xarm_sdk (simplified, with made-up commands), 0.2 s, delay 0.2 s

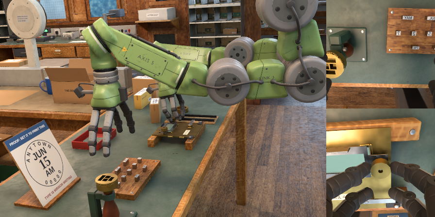R 484 -232 65, -22 0 -97, -3 -100 0, 21, tips 18 -18 147, 18 19 147, -18 18 146, -18 -18 146. L 483 285 185, 0 0 -100, 0 -100 0, 126, tips 18 74 147, 18 -74 147, -18 -74 147, -18 74 147. Base. Camera 55 1064 535, 33 -89 -30, -94 -33 -7
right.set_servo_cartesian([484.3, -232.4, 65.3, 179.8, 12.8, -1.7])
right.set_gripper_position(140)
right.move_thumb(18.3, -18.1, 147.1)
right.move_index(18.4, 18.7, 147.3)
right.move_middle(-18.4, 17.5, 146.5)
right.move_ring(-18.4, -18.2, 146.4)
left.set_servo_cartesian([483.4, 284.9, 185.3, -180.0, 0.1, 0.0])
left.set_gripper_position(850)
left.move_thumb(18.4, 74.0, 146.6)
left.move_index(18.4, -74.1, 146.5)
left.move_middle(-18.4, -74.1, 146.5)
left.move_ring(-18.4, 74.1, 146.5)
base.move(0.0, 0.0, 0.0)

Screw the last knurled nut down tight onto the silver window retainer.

right.set_servo_cartesian([491.4, -219.7, 65.3, 179.9, 12.8, -57.1])
right.set_gripper_position(17)
right.move_thumb(18.2, -0.4, 138.9)
right.move_index(18.4, -7.0, 135.5)
right.move_middle(-18.4, -5.1, 136.3)
right.move_ring(-18.4, 4.8, 136.1)
left.set_servo_cartesian([483.3, 284.7, 185.4, -180.0, 0.1, 0.0])
base.move(0.1, 0.0, 0.0)
